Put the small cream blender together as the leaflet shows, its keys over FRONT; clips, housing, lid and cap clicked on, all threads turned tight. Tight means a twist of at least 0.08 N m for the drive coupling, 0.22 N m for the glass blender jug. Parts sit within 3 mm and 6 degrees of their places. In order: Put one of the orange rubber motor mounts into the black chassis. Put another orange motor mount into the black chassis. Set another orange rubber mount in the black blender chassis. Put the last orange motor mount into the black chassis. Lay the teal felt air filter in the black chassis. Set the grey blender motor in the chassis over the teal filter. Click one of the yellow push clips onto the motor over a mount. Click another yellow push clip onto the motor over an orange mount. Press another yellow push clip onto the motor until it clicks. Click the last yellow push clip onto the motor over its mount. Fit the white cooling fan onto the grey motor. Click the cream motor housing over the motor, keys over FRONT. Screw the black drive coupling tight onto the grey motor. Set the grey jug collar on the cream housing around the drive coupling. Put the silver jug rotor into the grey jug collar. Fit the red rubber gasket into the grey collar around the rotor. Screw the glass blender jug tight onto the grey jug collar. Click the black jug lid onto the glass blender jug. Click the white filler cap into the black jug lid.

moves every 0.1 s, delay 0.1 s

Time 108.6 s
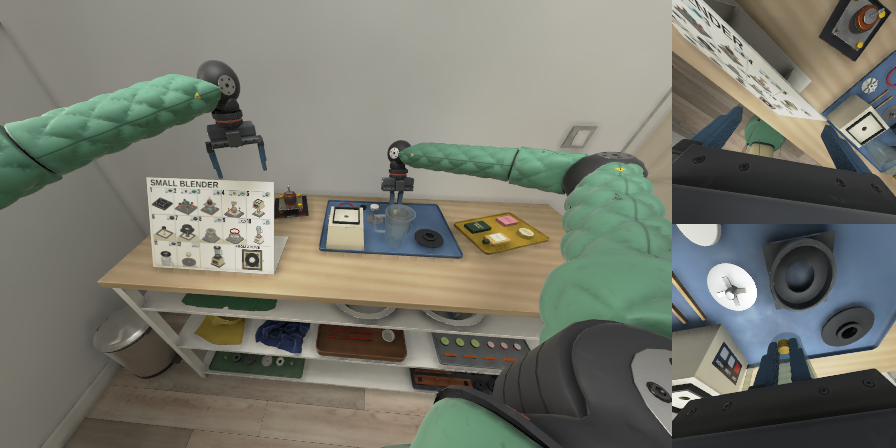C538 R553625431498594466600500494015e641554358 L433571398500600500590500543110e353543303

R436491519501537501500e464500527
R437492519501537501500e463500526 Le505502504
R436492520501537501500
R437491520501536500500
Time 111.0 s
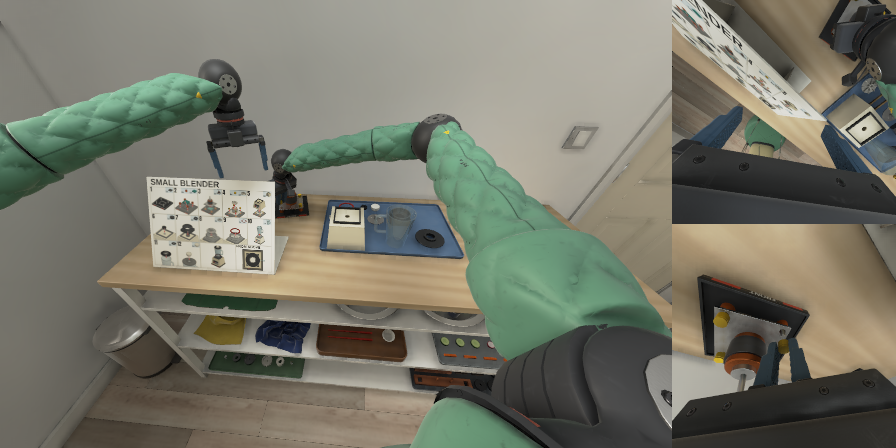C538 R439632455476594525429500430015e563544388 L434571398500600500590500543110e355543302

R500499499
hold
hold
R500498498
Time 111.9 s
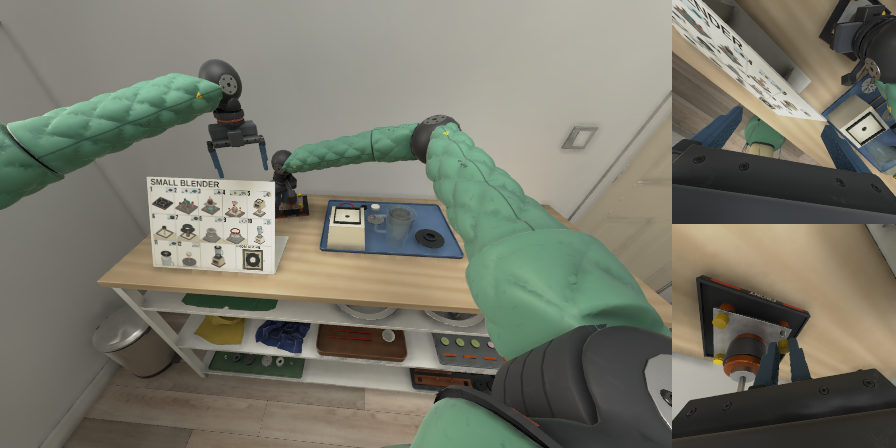C538 R439634455476594524429500430015e563544388 L434571398500600500590500543110e355543303

R499508498
R499507498
R500508498
hold
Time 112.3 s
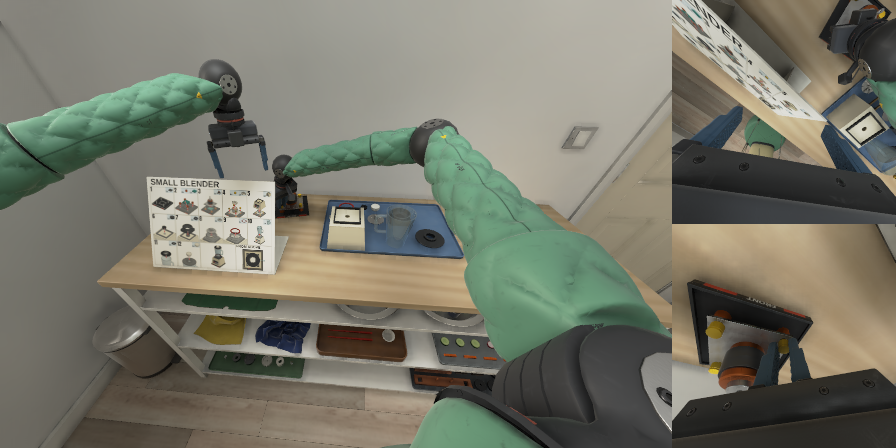C538 R439638455476594525429500430015e563546389 L434571398500600500590500543110e355543302

R500502498
hold
hold
R500502499499500499510
R500502499500500499507
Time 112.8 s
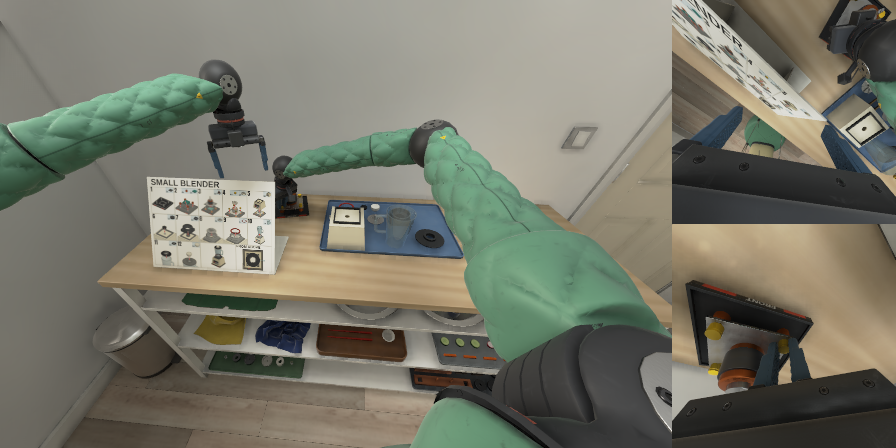C538 R439638455476594525429500430015e563547389 L434571398500600500590500543110e355543303

R500502498500500500500
hold
R500497498498500497500
R500494499493500493500
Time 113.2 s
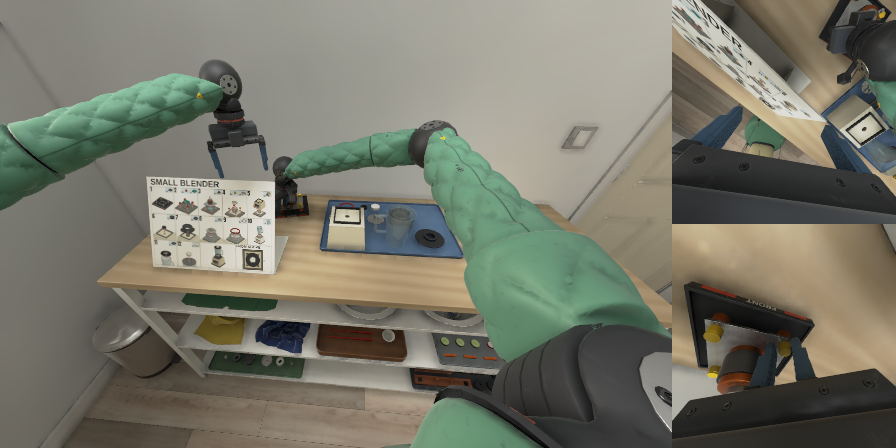C538 R439639455476594524429500430022e563547389 L434572398500600500590500543110e355543303

R499491498490500490500
R499491498489500489500
R499492498489500489500
R500491499488500489500
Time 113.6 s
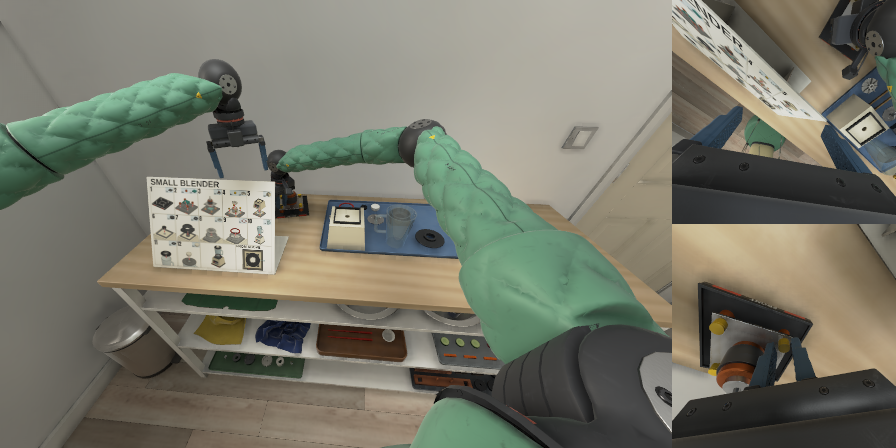C538 R439637455488598513429500430022e554547389 L434571398500600500590500543110e355543302

R500492498491500491500
R500494498
hold
hold
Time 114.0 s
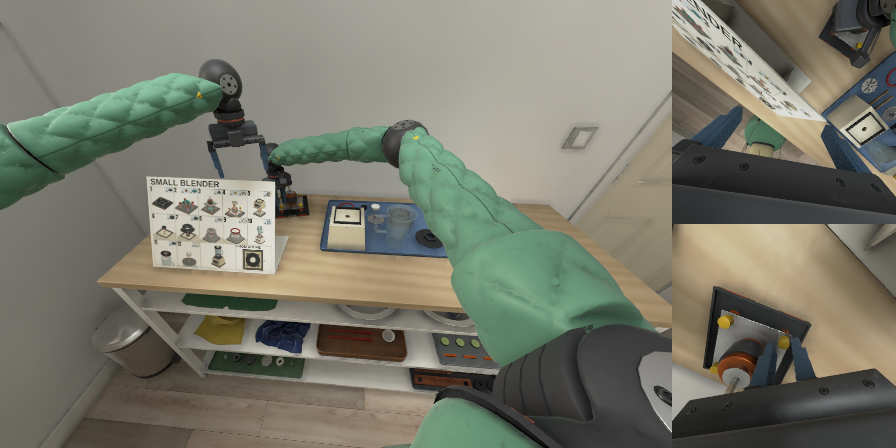C538 R440635454500600500429500430022e546547388 L434571398500600500590500543110e356543302

hold
R499499499500500500485
hold
hold
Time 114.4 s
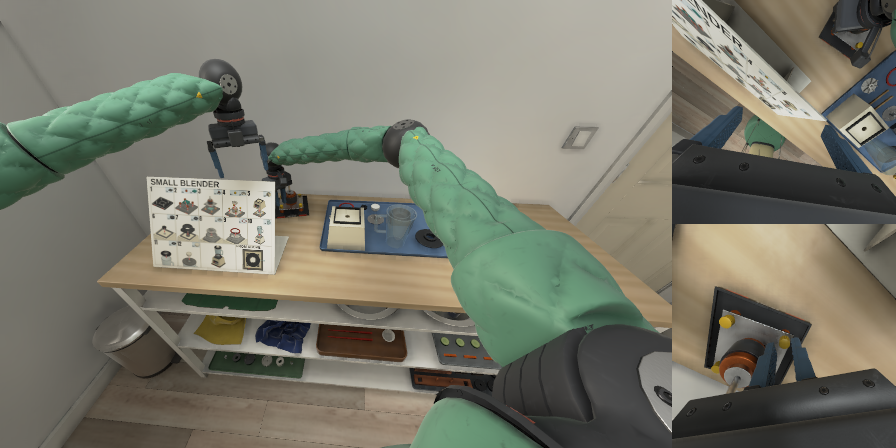C538 R440635455500600500429500430022e545547389 L434571398500600500590500543110e355543303

R500498498
R500501498
R500506498
R500511498e483514500
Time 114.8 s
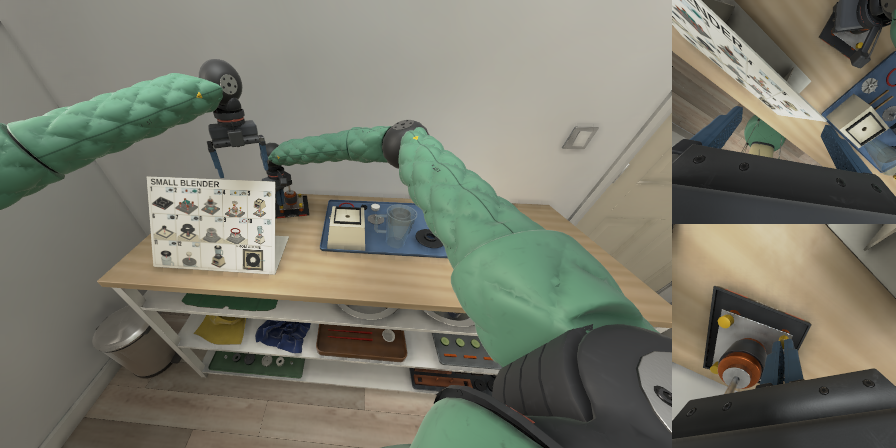C538 R440635455500600500429500430004e545547389 L434571398500600500590500543110e356543302

R500513499e484513499
R500516499e482516500
Re485518500
hold
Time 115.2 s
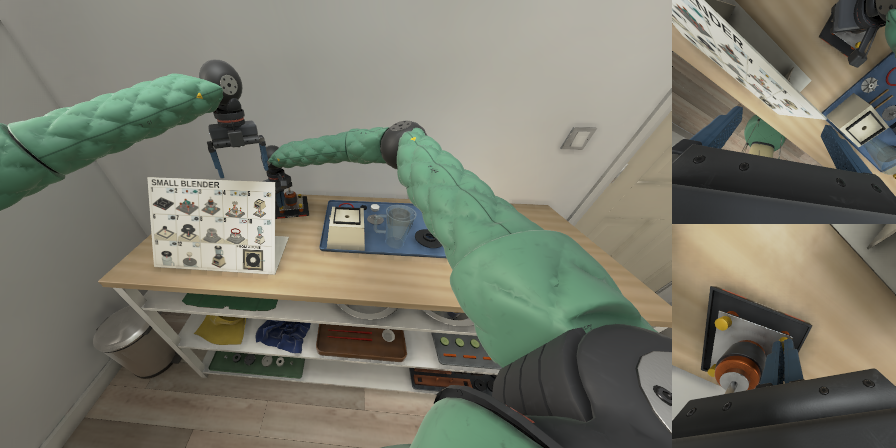C538 R439637456499600501429500430004e544548390 L434571399500600500590500543110e355543304

hold
hold
R501503499
R502488499
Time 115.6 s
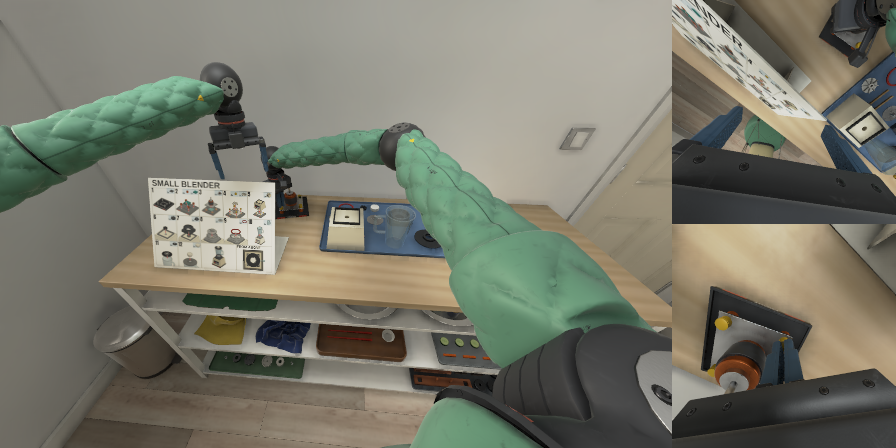C538 R439637456500600500429500430004e543549390 L434572399500600500590500543110e355544304

R507466498500496500500
R516447496501490500540
R534452491501478500540
R550468490500467500540
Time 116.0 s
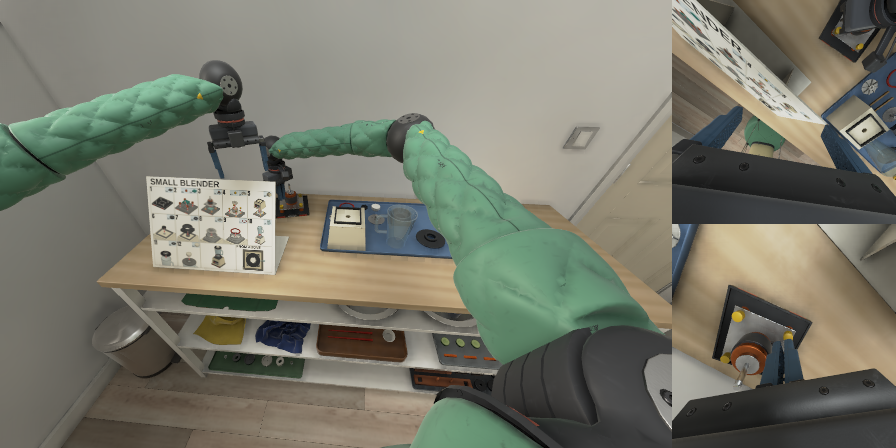C538 R443626454500600500434500425004e550541387 L434572398500600499590500543110e356543302

R560486491499461500540e545500498
R561496493499460500540
R561501493500459499500
R561501492500458499500
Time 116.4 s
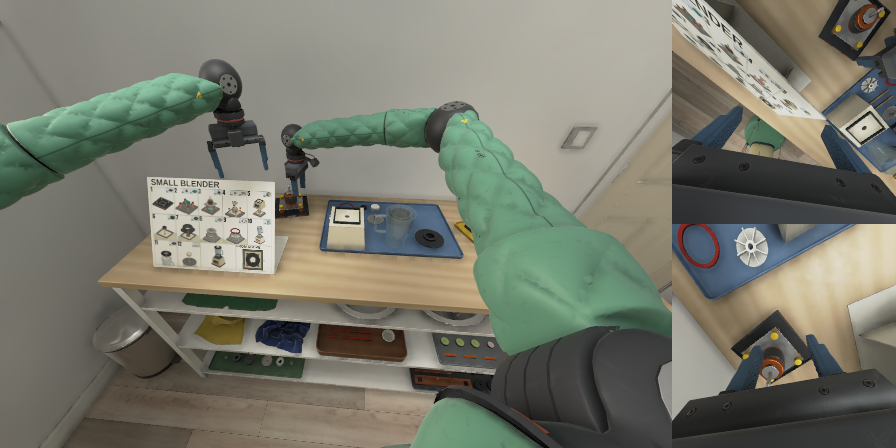C538 R465617452500600500480500402071e573537387 L434571398500600500590500543110e355543303

R561503491500458500500
R559509491499461500500
R546526492499469499500e527518493
R531542494500478499500e511519498
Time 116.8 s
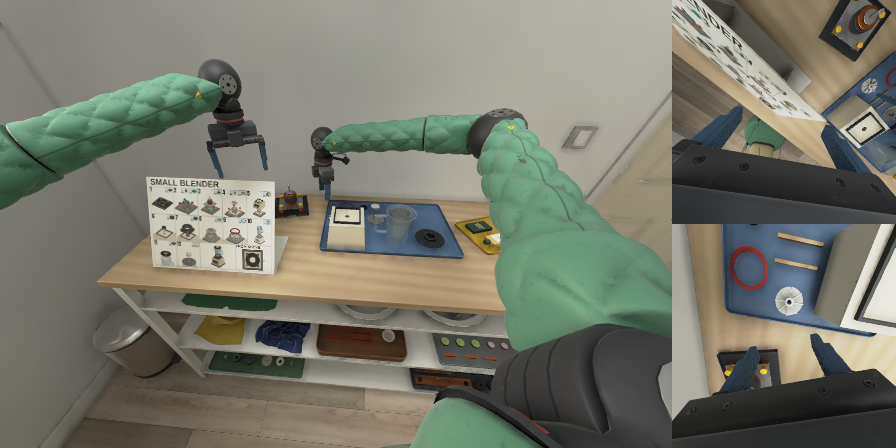C538 R491620449499600501539501408072e597540381 L434571398500600500590500543110e355543302

R514543497500489499500e497520503
R504532499
R499517499500500500500
hold
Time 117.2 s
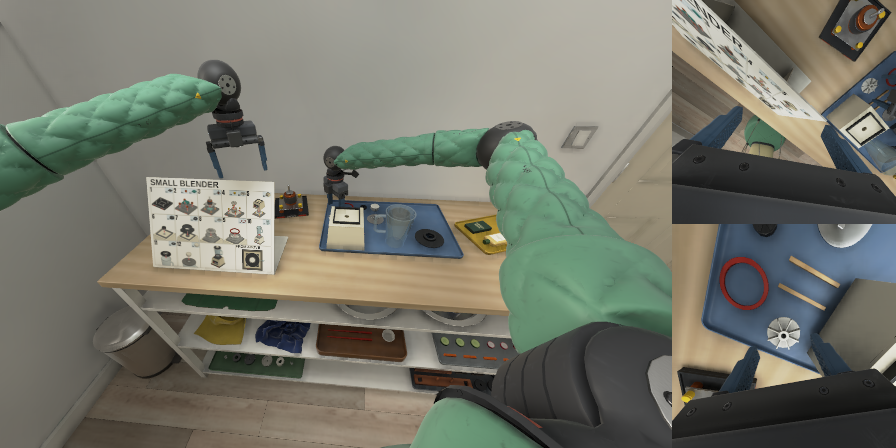C538 R499636448500600500557500418072e602546380 L433572398500600500590500543110e354543302

hold
hold
hold
hold
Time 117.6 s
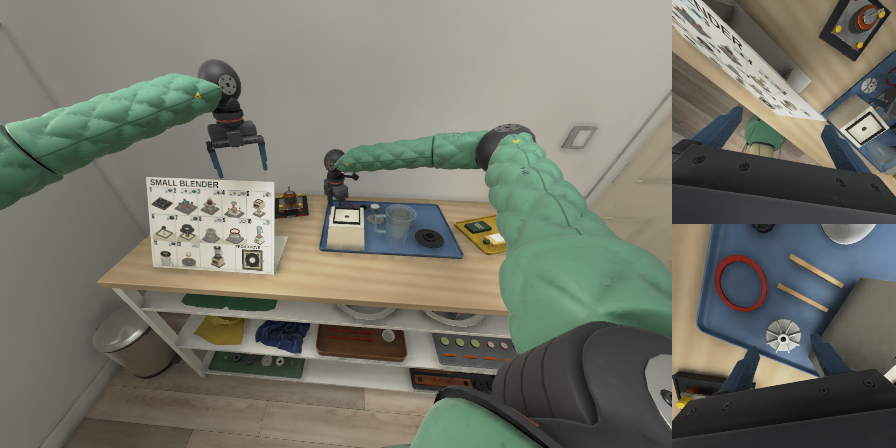C538 R499638448500600500557500418072e602547380 L434571398500600500590500543110e354543302

R498499499
hold
hold
hold
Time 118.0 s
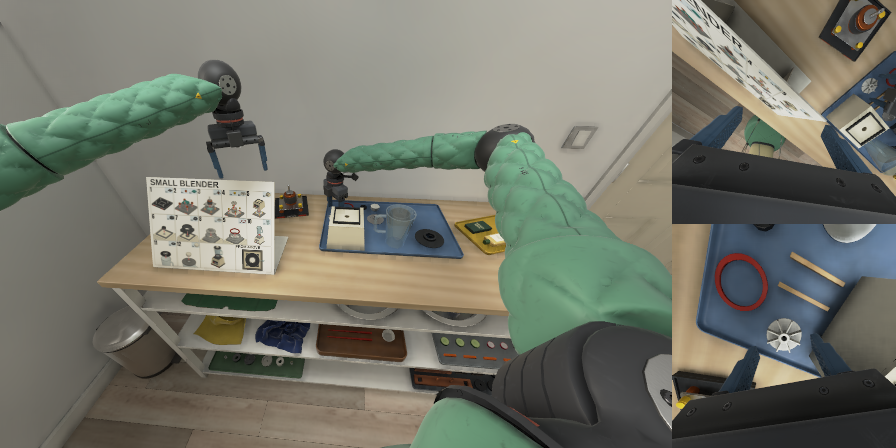C538 R499638448500600500557500418072e602547380 L434572398500600500590500543110e355543302

R500508498
R499518498
R499521499
R499517500
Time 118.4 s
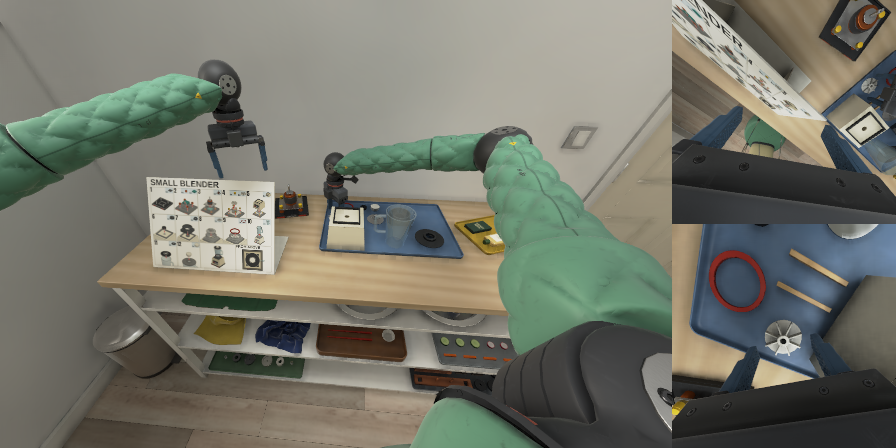C538 R498642448500600500557500418072e601549381 L434571398500600500590500543110e354543303

R500510499
hold
hold
R500497498500500500497
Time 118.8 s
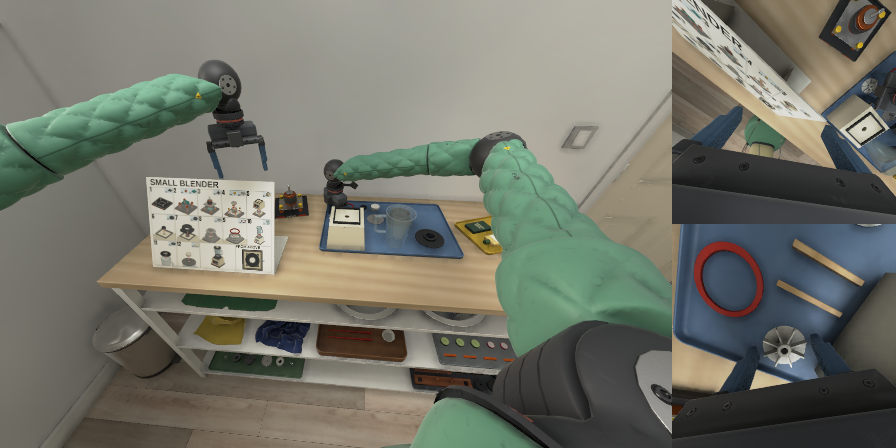C538 R498647448500600500557500418072e600552381 L434572398500600500590500543110e355543302

hold
R500498499500500500497
R500498499500500500497
hold
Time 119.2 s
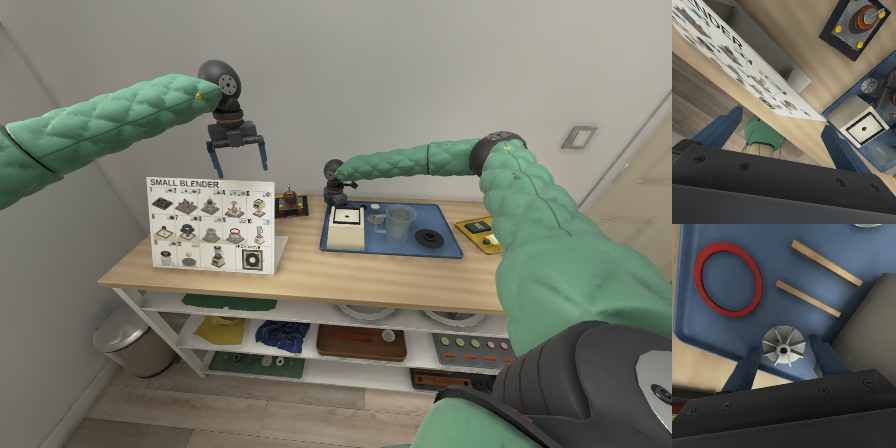C538 R499647448500600500557500418069e600552381 L434571398500600500590500543110e355543302

R499498498500500500497
R499498498500500500497
hold
R500498499500500500497
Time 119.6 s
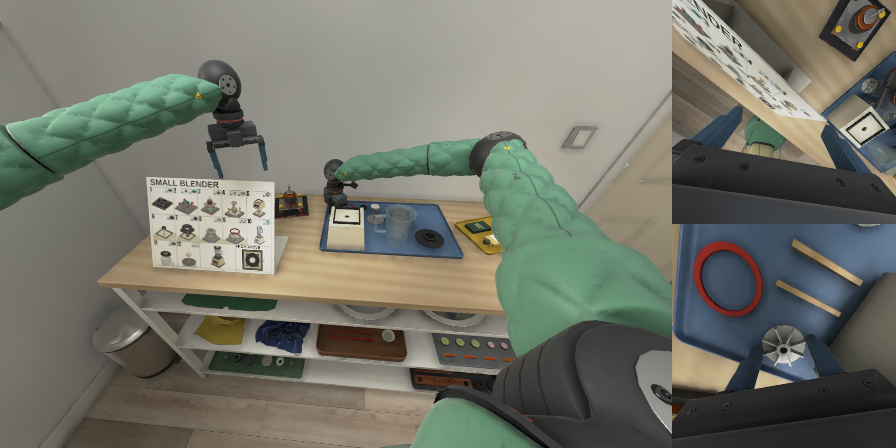C538 R498647448500600500557500418063e600552381 L434571398500600500590500543110e355543302

hold
R500498499500500500497
hold
R500498498501500500497
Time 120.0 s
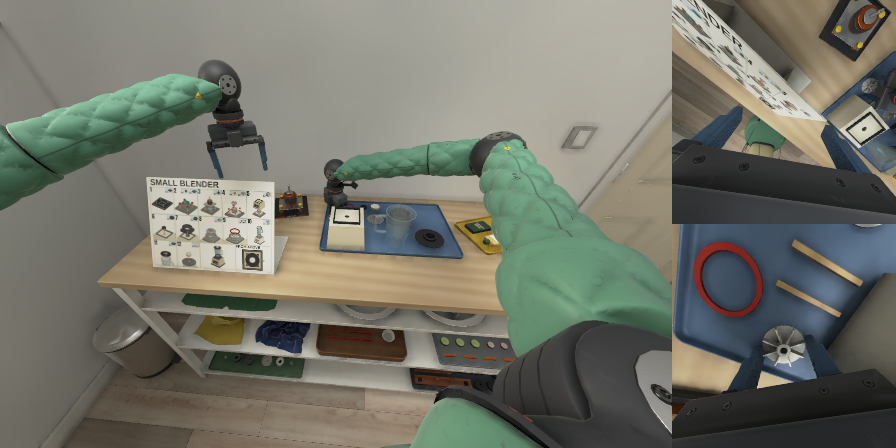C538 R499647448500600500557500418057e600552381 L434571398500600500590500543110e355543302

hold
R500498498500500500497
R499498499500500500497
R499498499500500500497
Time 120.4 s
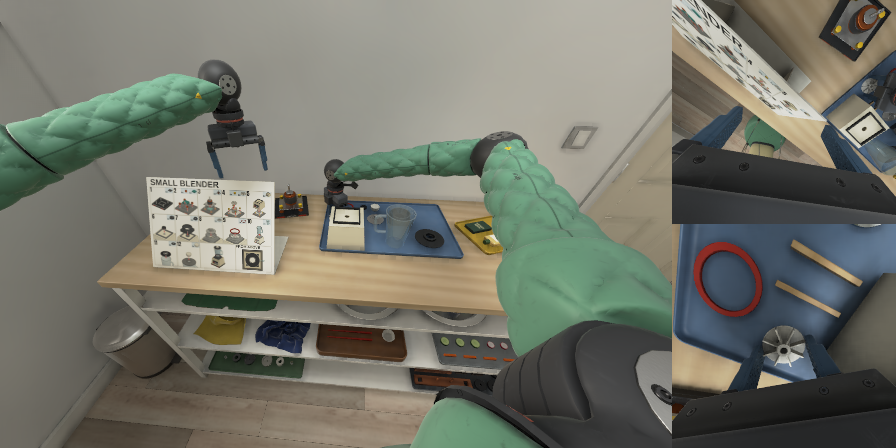C538 R499647448500600500557500418057e601552381 L434571398500600500590500543110e355543302

R500498499500500499497
R500498499500500499497
R499498498500500500497
R500496498500500500497
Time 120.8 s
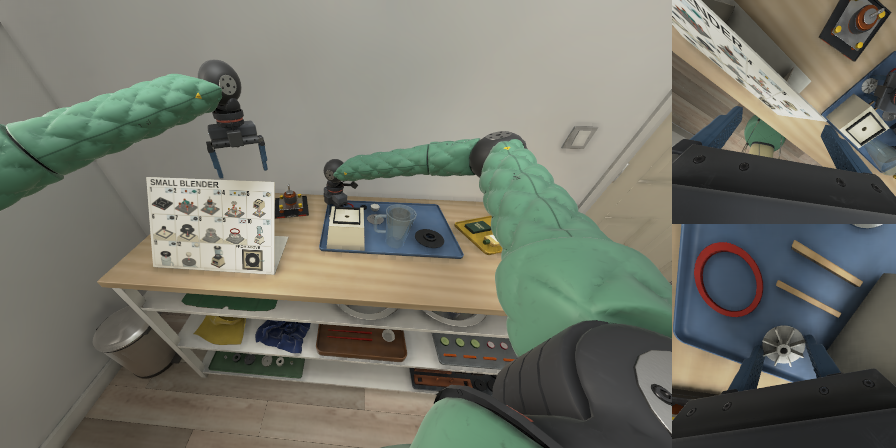C538 R499647448500600500557500418057e600552381 L434571398500600500590500543110e355543302

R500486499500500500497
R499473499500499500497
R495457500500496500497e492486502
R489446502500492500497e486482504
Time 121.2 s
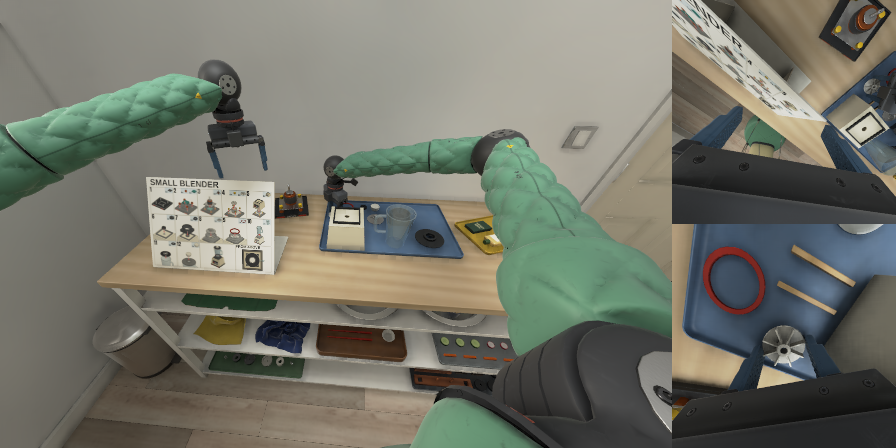C538 R498642448500600500557500418057e601550380 L434572398500600500590500543110e355543302

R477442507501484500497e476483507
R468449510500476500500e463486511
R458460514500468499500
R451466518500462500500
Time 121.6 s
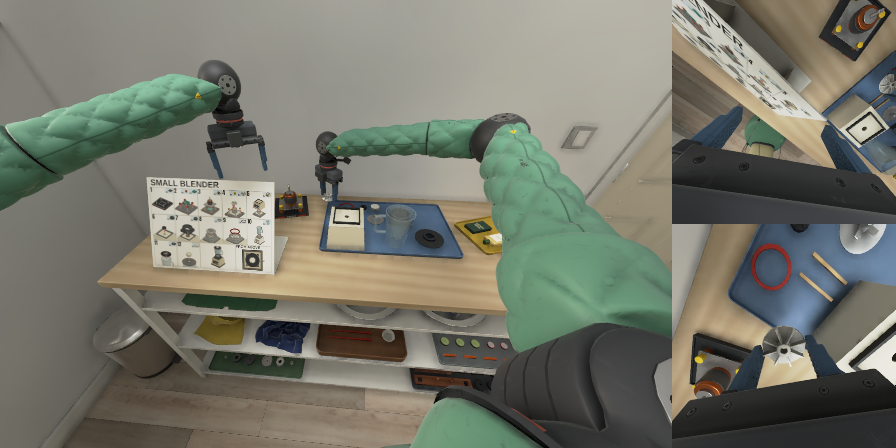C538 R490621451500600500574500432058e595541382 L433571398500600500590500543110e354543303

R450477517500461500500
R450481517501461500500
R450483517501461500500
R451484517501461500500
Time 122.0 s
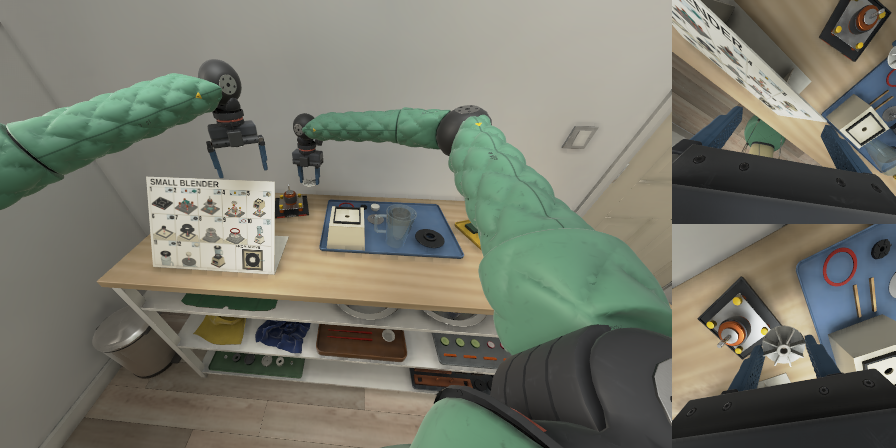C538 R470610458500600499598500483057e574539386 L434571398500600500590500543110e355543302

R452491515501462500500e430508505
R458501513501467500500
R475513508501480500497
R493521502500493500497
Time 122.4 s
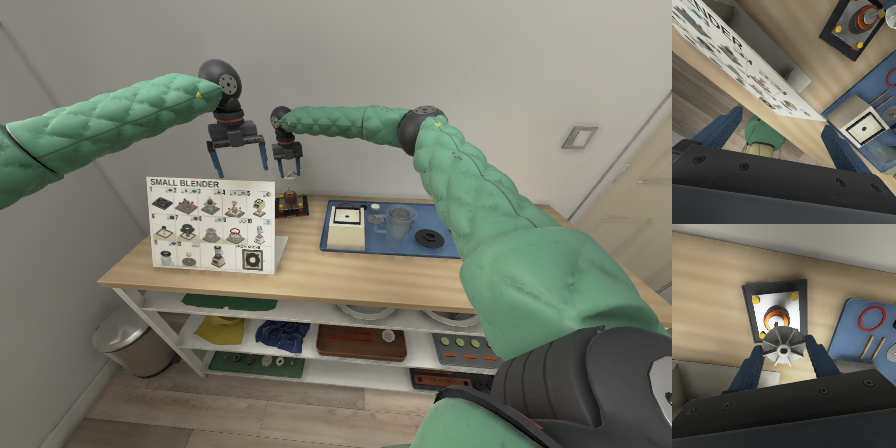C538 R450607466500600500593500536057e552540388 L434571398500600500590500543110e355543302

R501515500
hold
R500498498
R499497497501500500500
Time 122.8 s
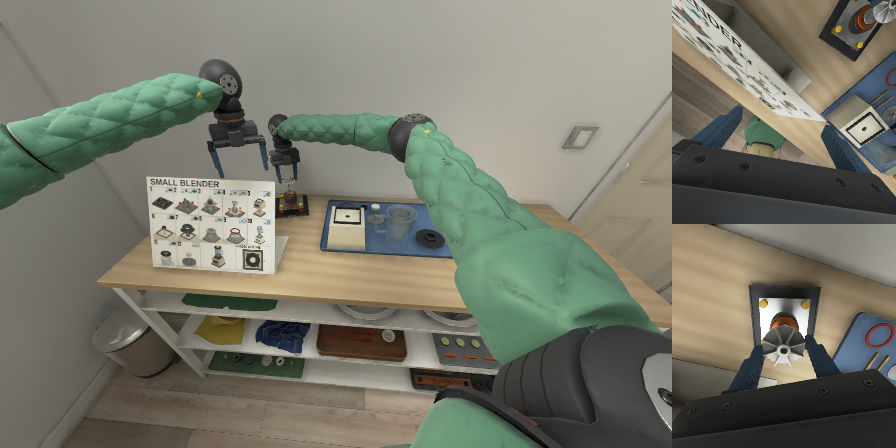C538 R448613467500600500591500542057e549543388 L434571398500600500590500543110e355543302

R499498498
hold
hold
hold
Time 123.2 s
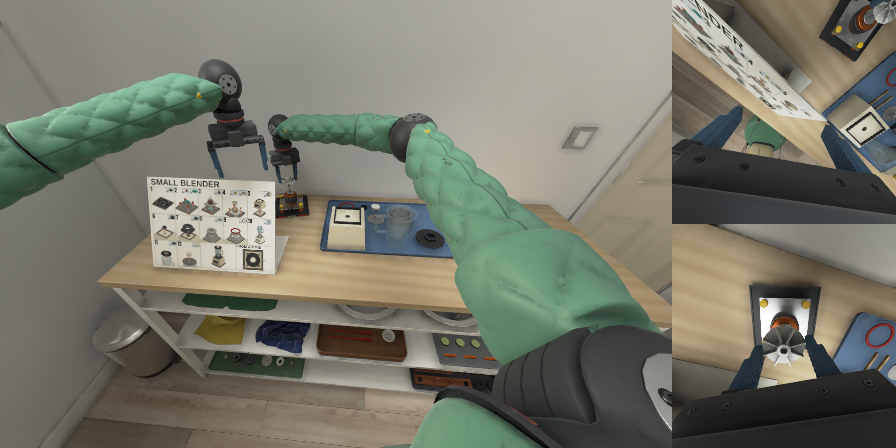C538 R448613467500600500591500542057e549543389 L434571398500600500590500543110e355543302

hold
hold
hold
R500497497
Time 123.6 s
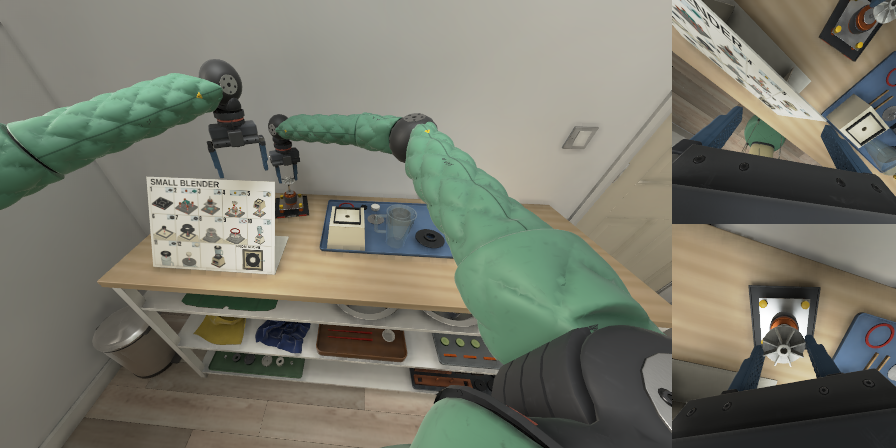C538 R448613467500600500591500542057e549543388 L434571398500600500590500543110e355543302

hold
hold
hold
R500503498
R501507498
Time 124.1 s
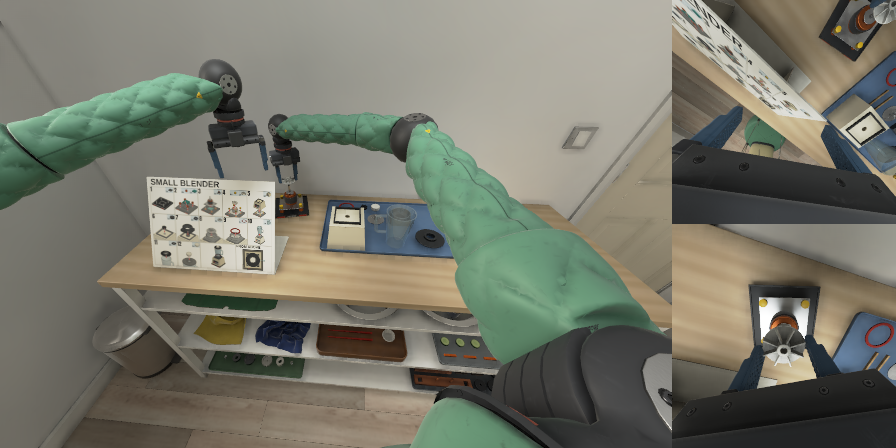C538 R448613466500600500591500542057e550543388 L434571398500600500590500543110e355543302

R501510498
R500510498
R499516498
R499520498
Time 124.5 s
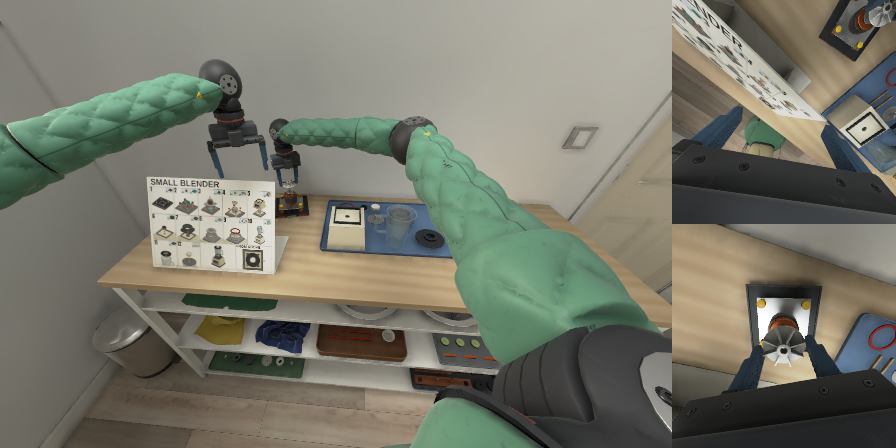C538 R448617466500600500591500542057e550545389 L434571398500600500590500543110e355543302

R500519498
R500513498
R500505498
R500500498
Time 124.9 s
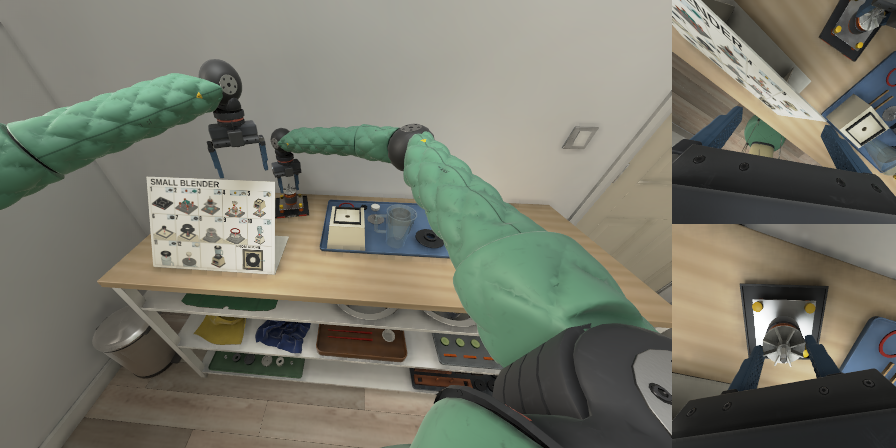C538 R448626466500600500591500542057e549550389 L434571398500600500590500543110e355543302

hold
hold
R500499498500500500510
R500499498500500500509
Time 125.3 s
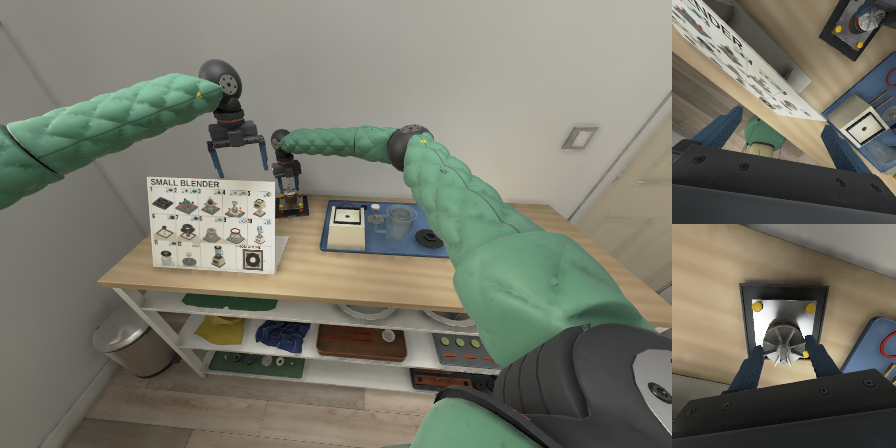C538 R448626466500600500591500542057e549550389 L434571398500600500590500543110e355543303

hold
hold
R500496498
R500485498
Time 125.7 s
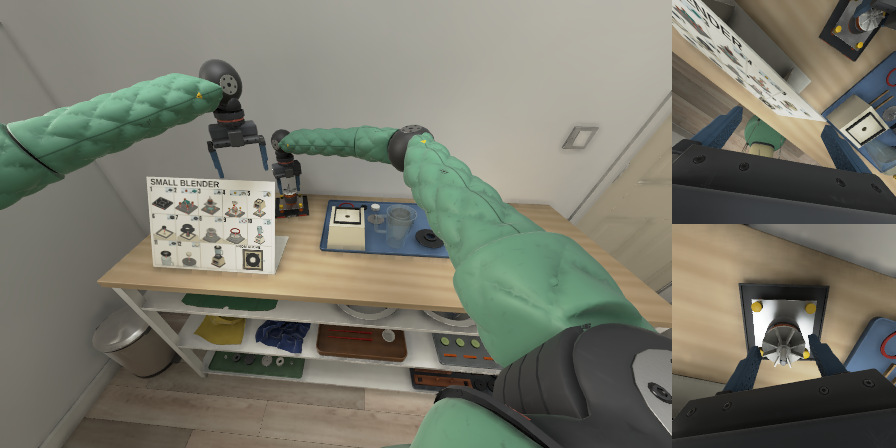C538 R448626466500600500591500542066e549550389 L434571398500600500590500543110e355543302

R503473496500501500500
R516466485500504500500
R531467472500507500540e535484498
R545475462500510500540e551486496
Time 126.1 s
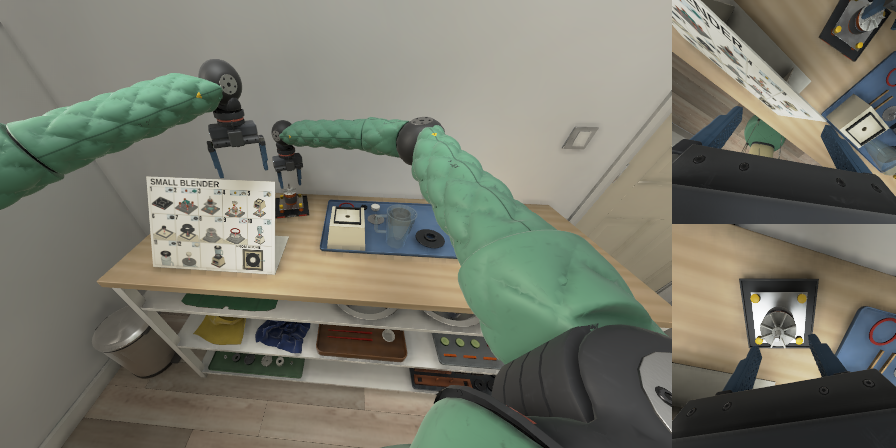C538 R453616462500600500592500538066e555545389 L434572398500600500590500543110e356543302

R550483457500511500540e556491493
R552489455499512500500e555495491
R551490454499512500500
R551489454499512500500
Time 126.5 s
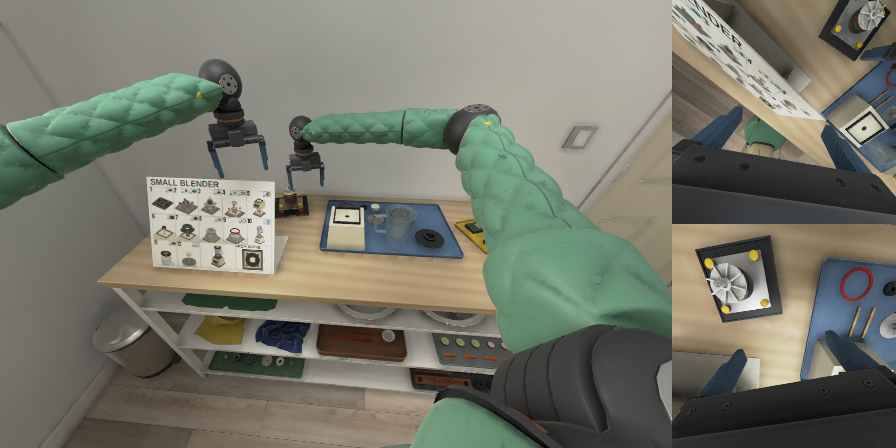C538 R473609445500600501597500523110e581538385 L434571398500600500590500543110e355543303

R552489455499512499500
R552489455499513499500e552500480
R552490454499513500500e552501477
R548495457499511500500e547504477
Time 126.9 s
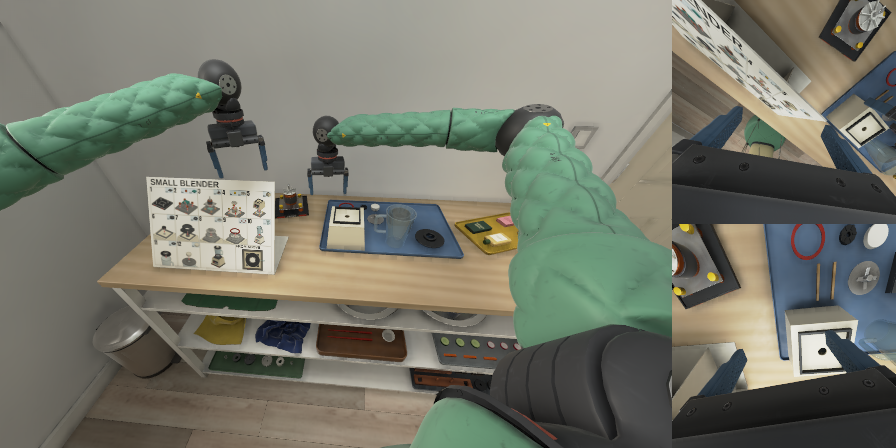C538 R495605427500600501600500505110e608536376 L434571398500600500590500543110e355543302

R544504461499510500500e539508479
R527516475499506499500
R510524490
R500518498
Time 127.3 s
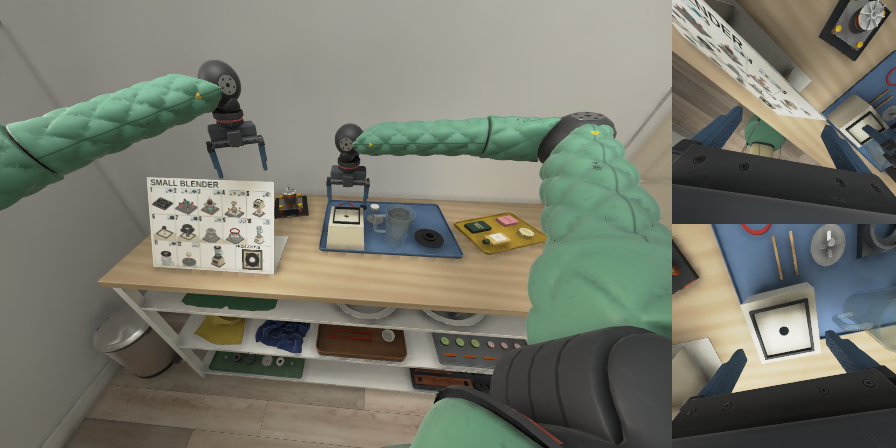C538 R509609415500600500600500494110e626538367 L433571398500600500590500543110e354543303

hold
hold
hold
R500498497
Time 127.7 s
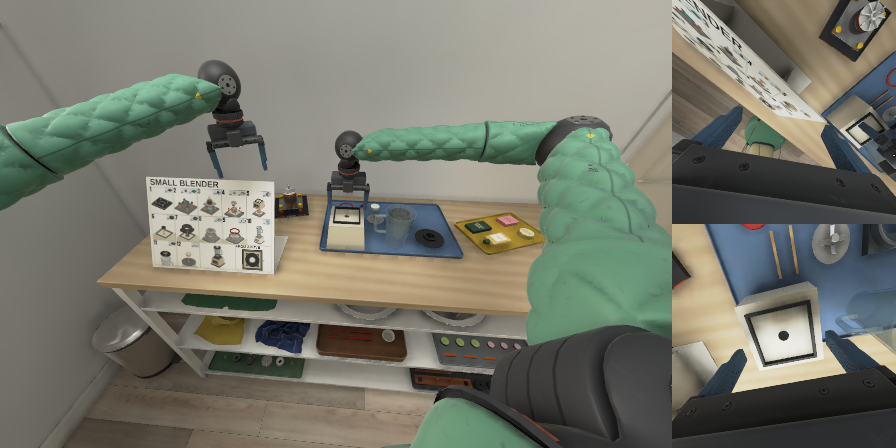C538 R510613415500600500600500494110e626540367 L433571398500600500590500543110e355543302

hold
hold
R499500500
hold
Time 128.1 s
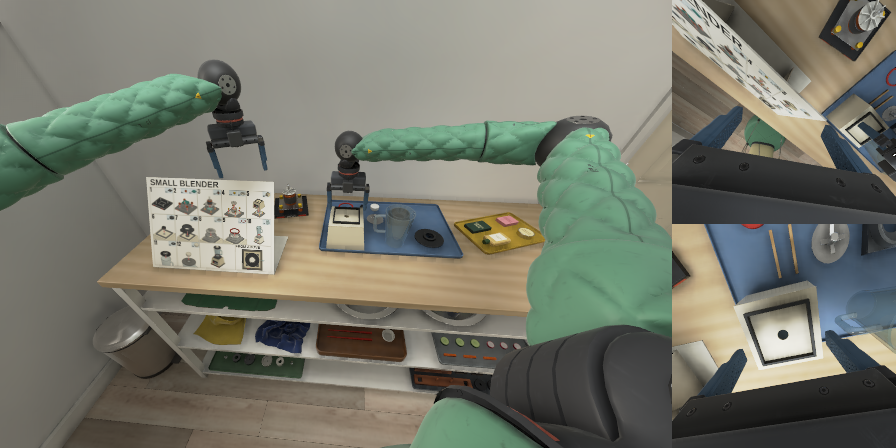C538 R509613415500600500600500494110e626540367 L433571398500600500590500543110e354543303

hold
hold
R499507498
R499516498
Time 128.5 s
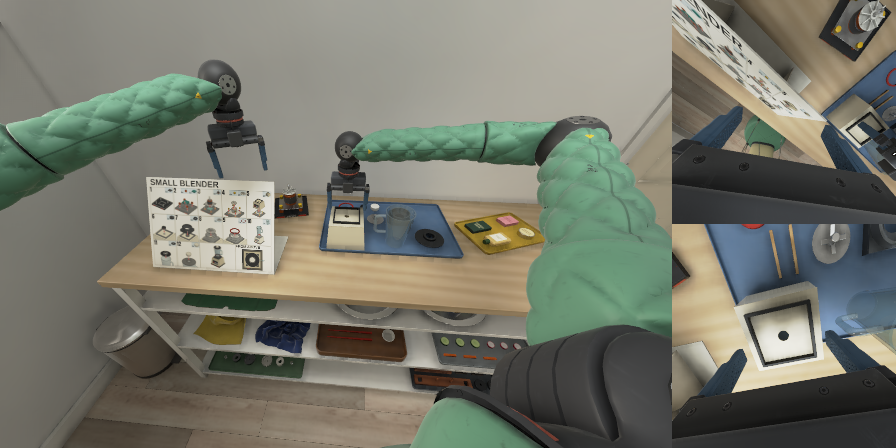C538 R509613415500600500600500494110e626540367 L433571398500600500590500543110e354543303

R499519498500501500500
R499516499
R499509499
hold
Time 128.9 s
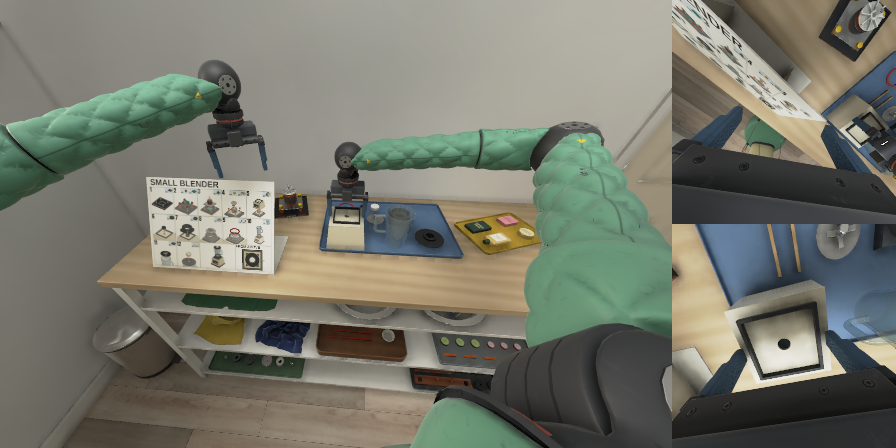C538 R509621415500600500600500493110e625543368 L433571398500600500590500543110e354543303

hold
hold
R500499498500500500477
hold
hold
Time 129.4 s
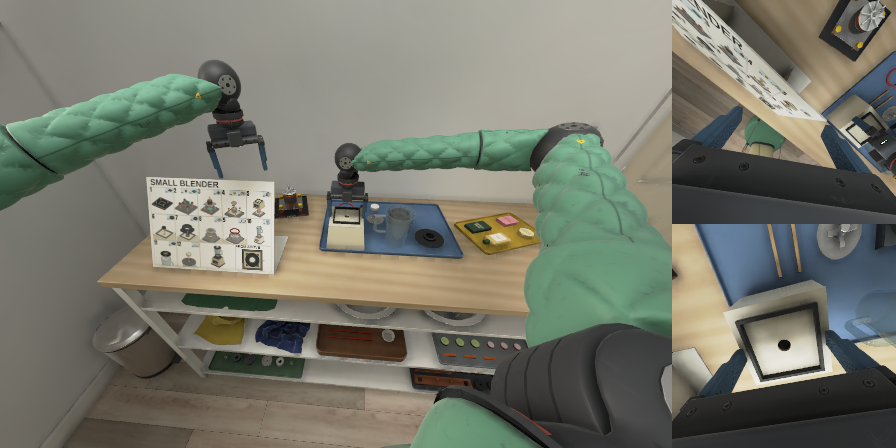C538 R509621415500600500600500493108e625544368 L433571398500600500590500543110e354543303

hold
hold
hold
R499486499
R498470499e493490503
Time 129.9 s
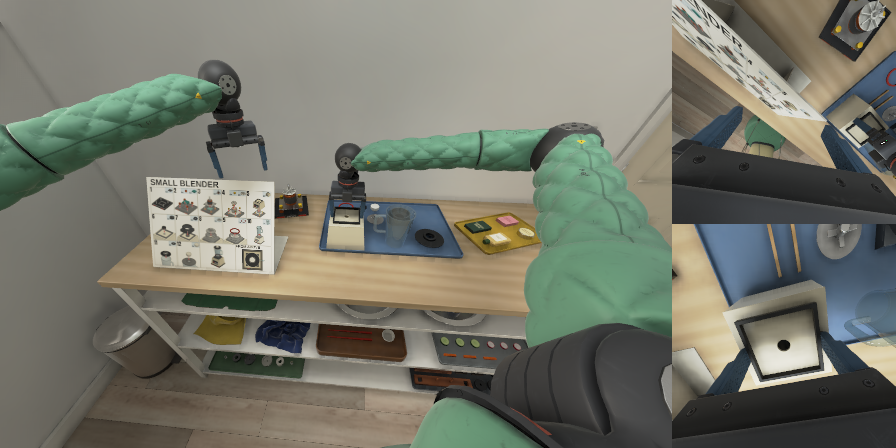C538 R509621415500600500600500493095e625544368 L433571398500600500590500543110e354543303

R494452503501503500500e492482503
R488442507501507500500e484480507
R477441517500513500500e471480514
R467448526500520500500e457478520
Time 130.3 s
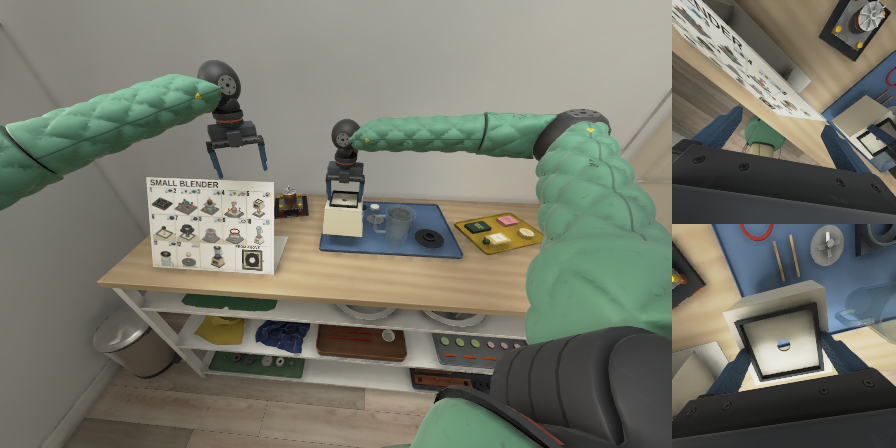C538 R506602417500600500599500486095e624537368 L433571398500600500590500543110e354543303

R458462533500525500500
R453473538500528500500
R450480540501530500500
R450484539501530500500e432491522
